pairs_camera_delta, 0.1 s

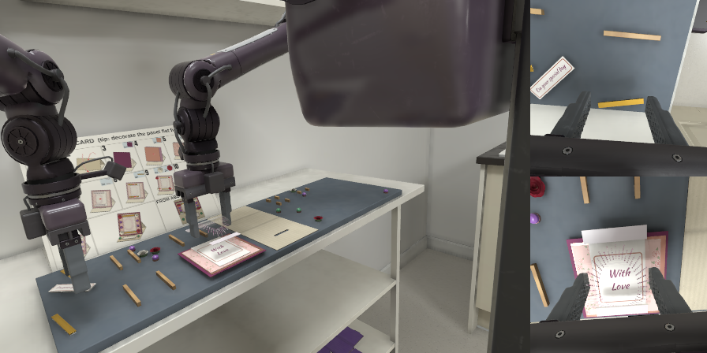R -111 99 652, 8 97 24, 75 -22 62, 65. L -287 149 484, 8 97 24, 65 13 -75, 60. Base. Camera 1221, -8 -97 -24

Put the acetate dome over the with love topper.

R: position x=+6 y=+8 z=-5 rotation rx=+0.1 ry=-0.1 rz=-0.1 grip=-1 | L: position x=+0 y=+1 z=-1 | base forward=+0 left=+0 turn_left=+0.0
